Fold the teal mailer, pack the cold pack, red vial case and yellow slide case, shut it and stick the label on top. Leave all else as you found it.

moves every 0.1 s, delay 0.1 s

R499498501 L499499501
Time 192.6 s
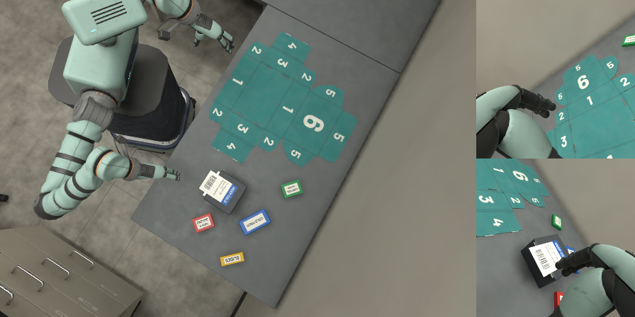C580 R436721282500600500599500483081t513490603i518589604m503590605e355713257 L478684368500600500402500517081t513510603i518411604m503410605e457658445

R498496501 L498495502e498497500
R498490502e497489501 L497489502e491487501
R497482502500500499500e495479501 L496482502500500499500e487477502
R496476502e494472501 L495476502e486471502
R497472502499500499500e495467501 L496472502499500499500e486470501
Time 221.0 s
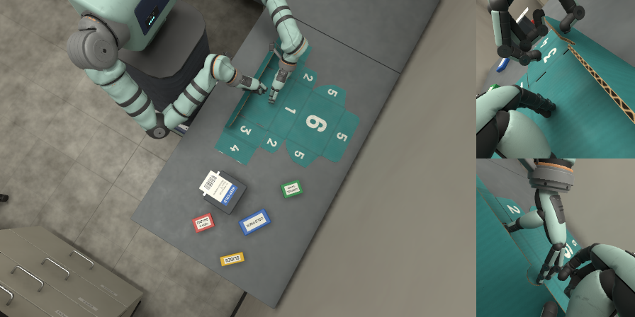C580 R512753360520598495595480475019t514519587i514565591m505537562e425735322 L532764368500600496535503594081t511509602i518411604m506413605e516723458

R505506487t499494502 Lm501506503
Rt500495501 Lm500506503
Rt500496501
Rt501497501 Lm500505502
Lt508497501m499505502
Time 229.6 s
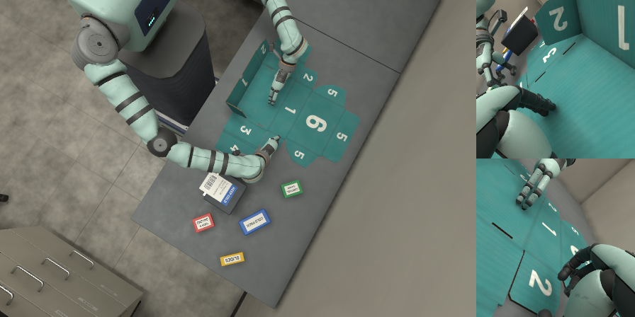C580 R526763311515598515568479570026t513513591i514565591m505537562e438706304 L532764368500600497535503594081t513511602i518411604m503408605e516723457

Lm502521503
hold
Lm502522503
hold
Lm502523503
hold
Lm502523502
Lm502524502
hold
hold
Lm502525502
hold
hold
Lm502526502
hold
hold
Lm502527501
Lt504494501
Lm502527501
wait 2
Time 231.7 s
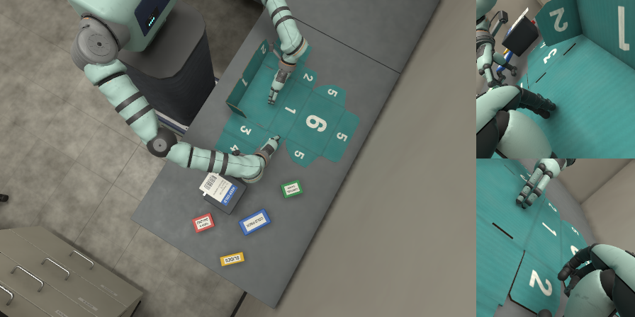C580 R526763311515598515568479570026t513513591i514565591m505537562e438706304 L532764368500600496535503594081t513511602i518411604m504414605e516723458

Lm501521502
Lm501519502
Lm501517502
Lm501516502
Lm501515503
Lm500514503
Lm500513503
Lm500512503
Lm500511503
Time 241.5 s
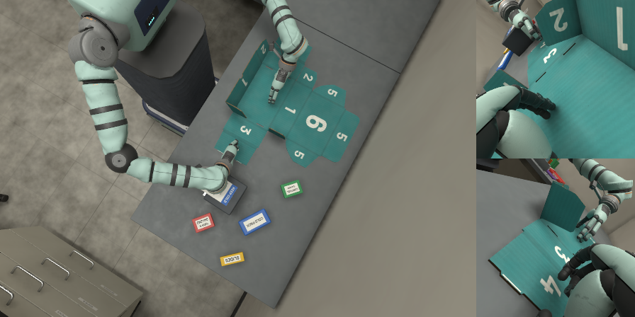C580 R490766307511598518548479585025t513513591i514565591m505537562e410706292 L532764368500600497535503594081t513508603i518411604m504413605e516723458

R504500507 Lm501496501
R504498507
R504495506 Lm501495501
R504489506t500504499e501492497
R504481507t500505498 Lm501494501
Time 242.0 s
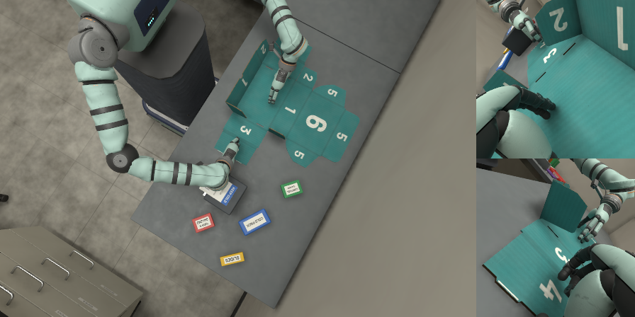C580 R491765309510598518548480585029t513509592i514565591m505537562e410704291 L532764368500600497535503594081t513508602i518411604m504413605e516723458

R506477510t500506497 Lm501493500
R507477513t500508497
R509479516t501508496 Lm501492500
R511482520t501508496
R509486517502501500500t501507497 Lm501491500
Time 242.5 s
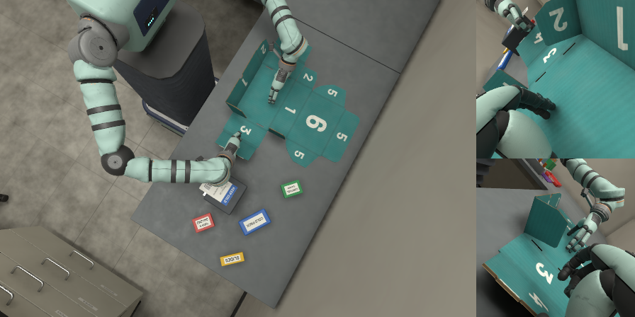C580 R493753313511598517548480585027t513512590i514565591m505537562e411698289 L532764368501600497535503594081t513508603i518411604m503413605e516723458

R499493501505507498500t501505498 Lm501491500
R490501485507513496500 Lm501491500
R485511477507515495500t500497502 Lm501491500
R485523478507515495500t500495502 Lm500491500
R491533485506515495500t499496502e479521507
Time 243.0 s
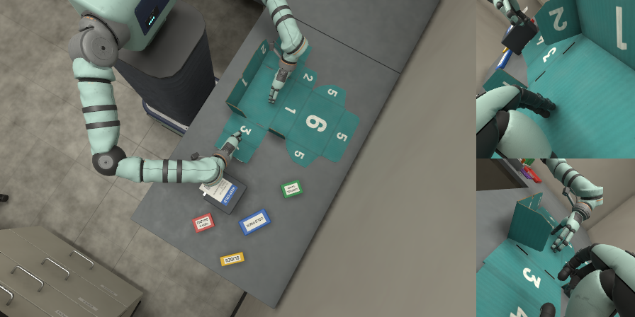C580 R490754309520595523561469573022t514517589i514565591m505537562e399702289 L532764369500600497535502594081t513506603i518411604m504411605e516723458

R499532496504514495500e487521509
R507518509503508497500t499499501e496515507
R511500519502502498500 Lm500490499
R511480520
R511466517500498500500
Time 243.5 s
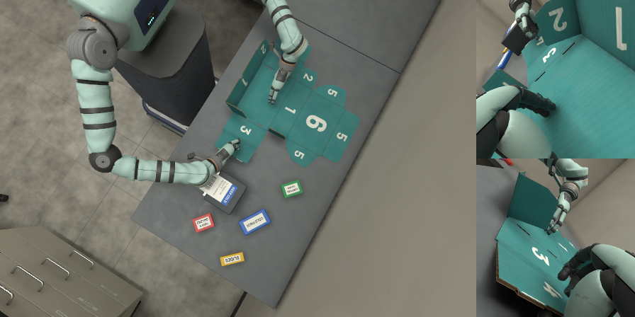C580 R492763312530592526570461560025t513513591i514565591m505537562e397707291 L532764369500600498535502594081t513507603i518411604m504406605e516723457

R511462517499493502500 Lm500497500
R513462519498489503500 Lm500500501
R515465522497486503500e527479495 Lm500503501
R518468525497486502500e531480497 Lm500504501
R519472528497487503500t500501499e534486501 Lm500506502
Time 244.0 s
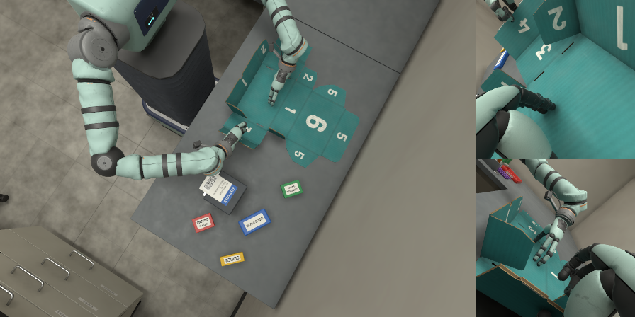C580 R498743323522594526559466573026t513513591i514565591m505537562e408696288 L532764368501600499535501594081t513508602i518411604m504403604e516723457

R520477531496488503500e535490504 Lm500507502
R522482534496491502500e535491507 Lm500508503
R522487537497494502500 Lm500510503
R521493538497497502500 Lm500511503
R521499538496499502500 Li500501500m500512503
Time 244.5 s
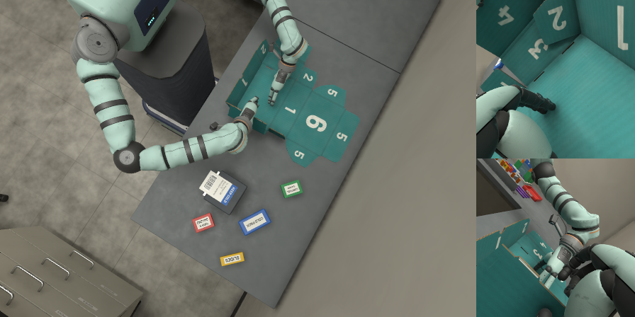C580 R509733341513596523547473584025t514513590i514565591m505537562e427691292 L532764368501600499535501594081t513509602i518411604m503403604e516722457

R522504537496500502500 Lm500514503
R519502532496501503500 Lm500515503
R509488515493502504500 Lm500516503
R501477499490503505500 L500507504m500517504
R499482493491506506500 L500488504m500518504
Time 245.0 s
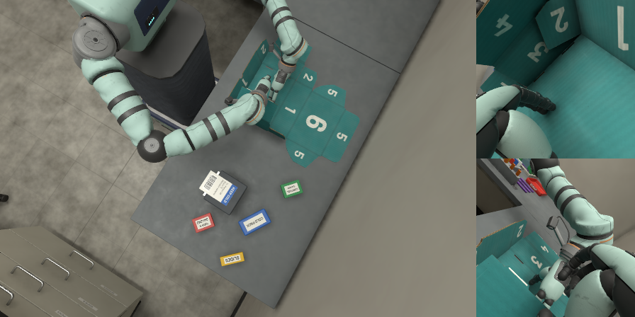C580 R517731354507599512550486586025t513514590i514565591m505537562e439684297 L532764368500600499535501593081t513509602i518411604m503404604e516722457

R502492495492509505500e506476501 L499467504m501519503
R505499500493510504500 L498452505500498500500t499501501i500499500m500503500
R506503502495509503500 L495453513499496500500t497503501m500492498
R503502502497505502500 L490465527496492501500m500490498
L486477538494488501500t498502500m500492499
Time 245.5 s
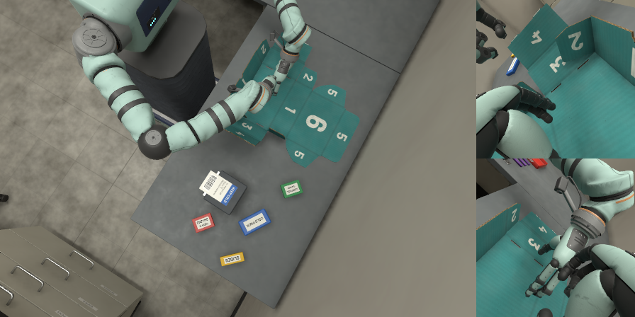C580 R519729352499600499563501578025t513514590i514565591m505537562e443675298 L530745375500600496529504596081t514509604i518410604m504414606e521715467

L484488545494485501500
L484494547494484502500t499501500e479508556
R499500500 L484497548494484502500e473508556
L483497548494484501500e468503556
L483497547494484501500e463499555
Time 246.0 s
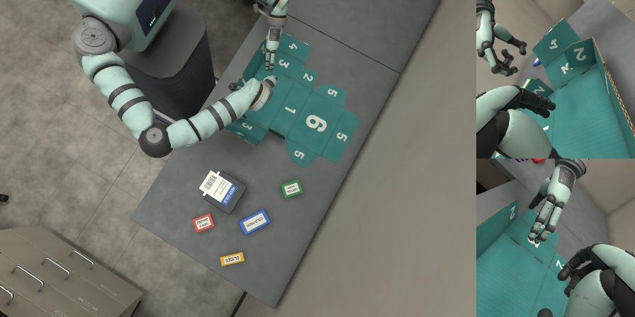C580 R519729352499600499563502578025t513514590i514565591m505537562e443676298 L523741397501599485502515599081t513510603i518410604m504410606e509718499

L485497541495487501500e464497546
L491498524497493501500
hold
hold
L499500499501500500500
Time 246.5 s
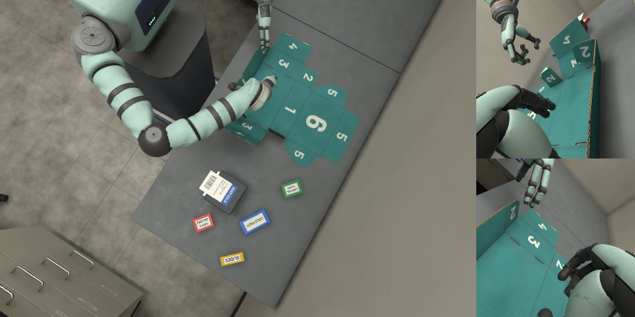C580 R519729352499600499563502578025t513514590i514565591m505537562e443676298 L518740410503598479487521597081t513510603i518410604m504410606e499717512

hold
hold
hold
hold
R498499499
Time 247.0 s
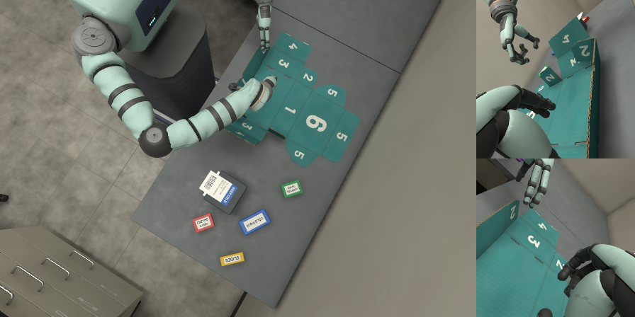C580 R519729352499600499563502578025t513514590i514565591m505537562e443676298 L518740411503598479487521597081t513510603i518410604m504410606e499717512

R497499499 L499499500
hold
R498498500
hold
hold
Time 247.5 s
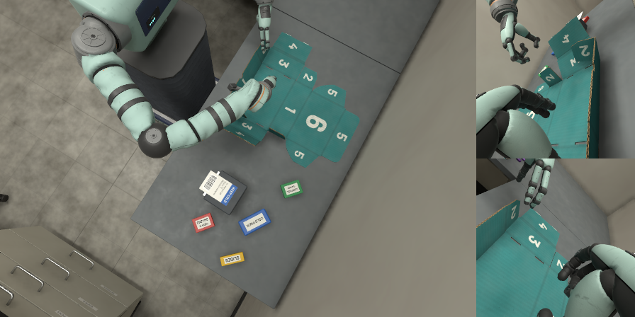C580 R518729352499600499563502578025t513514590i514565591m505537562e443675298 L518740411503598479487521597081t513510603i518410604m504410606e499717512

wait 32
Rt500498502i499503502m500500501
Rt500490508i499514505m499504512
Rt500477511i501530504m498525531
Rt500466504i504538497m498551532
Rt499465492i505529495m499563518
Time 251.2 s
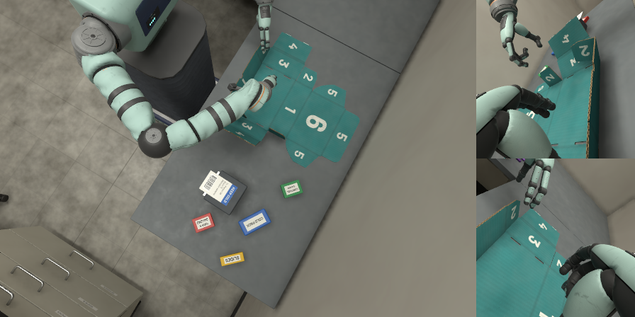C580 R519729352499600499563502578069t513493601i514593596m504556592e443675298 L518740411503598479487521597081t513510603i518410604m504410606e499717512

Ri504517494m500554499
Ri502507497
hold
Rt500497497
hold
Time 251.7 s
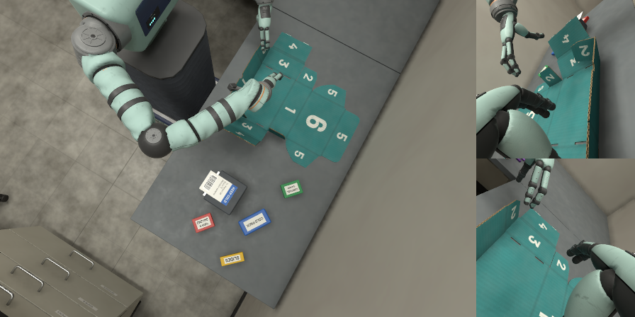C580 R519729352499600499563502578081t513469589i518610590m503610591e443675298 L518740411503598479487521597081t513510603i518410604m504410606e499717512

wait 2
Lm500503500
Li498500500m500519497
Li496501500m500541484
Li495501500m501547465
Lm502533461
hold
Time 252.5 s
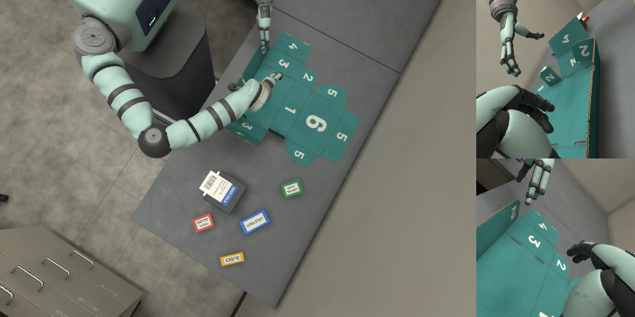C580 R519729352499600499563502578081t513469589i518610590m503610591e443675298 L518740411503598479487521597062t513510603i513411604m504460575e499717512

hold
Lm500501496
R499500500t500502502i500498502m500499502 Lt500495501i500501500
R500508502500501500500t500507506i500492506m500493506 L499500500t500491499i500507501
R501518504500502500500t500511509i500487509m500488509 L499502500t500487495i500511497
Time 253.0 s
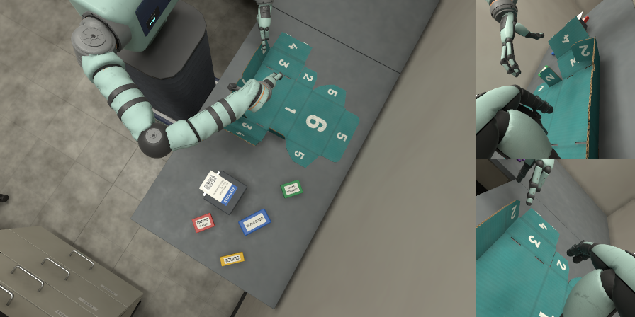C580 R519730352499600499563502577081t513469590i518609591m503610592e443676298 L518740411503598479487521597057t513508604i513412604m505463563e499717512

R502523505501503499500t500510508i500487509m500487509 L499502500t500487489i500514490
R503524506501503499500t500508505i500488508m500488508 L499502500t500489488i500513487
R502524506501503499500i500490506m500489506 L499503500t500490491i500510490
R502523505501503499500t500505502i500495503m500495503 L499503500t500496495i500503495
R502524505500503499500t500506503i500496502m500496502 L499503500t500497498i500503499
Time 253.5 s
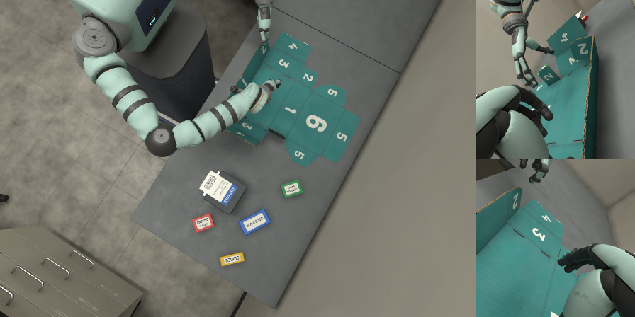C580 R521744355500600500567500574081t513482599i517592603m504592604e445685301 L518742411503598480487521597029t513489592i513432592m505463563e498718512

R503524506500503499500t500507504 L499502500t500498499
R503526505501503499500t500502500i500494502m500496501 L499502500i500502500
R502527504501502499500t500498499i500499500m500499500e504516508 L499503499
R500527502500502500500t500503501i500499500m500499500 L499503499
R499527501t500502502i500503499m500501500 L499502500500499500500
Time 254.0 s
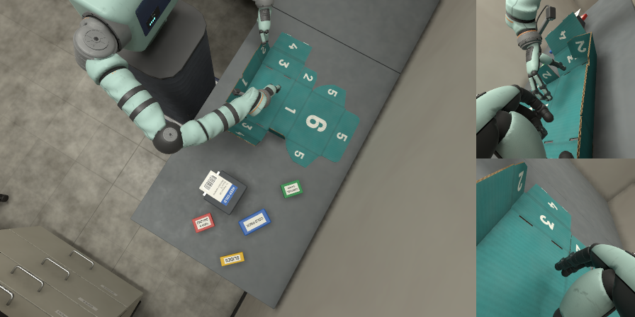C580 R523758357501600501571499571081t513486601i517587605m504589605e447694305 L518745410503598479487521597025t513487590i513434592m505463563e497719511

R499523500 L499501500
R499517500
R498514499
R498513499m499501502 L501500500
Rt501502501
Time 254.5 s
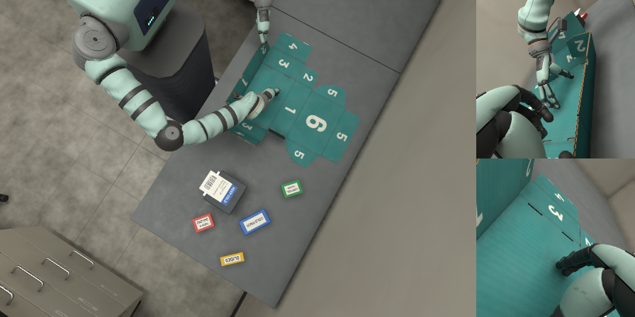C580 R523765358503600502571497570081t512488603i517590604m504589604e447698306 L517745411503598479486521597025t513487590i513434592m505463563e496720511

Rt502503501
Rm499502502 L501499499
hold
Rt502504502m499502503
Rt502505502m499503503 L503499498
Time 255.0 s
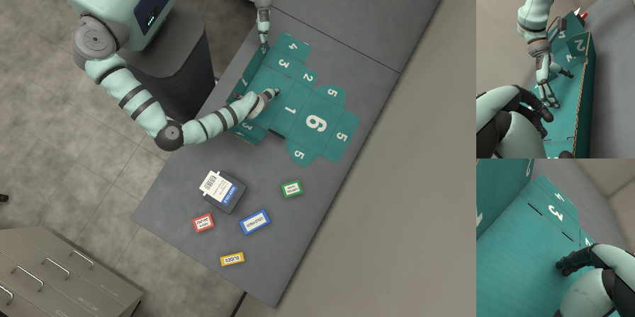C580 R523765358503600502571497570081t512488602i517590604m504589604e447698306 L518745411503598479486521597025t513487590i513434592m505463563e496720511

hold
hold
hold
Rt502504501 L505520498
L510538495500501500500
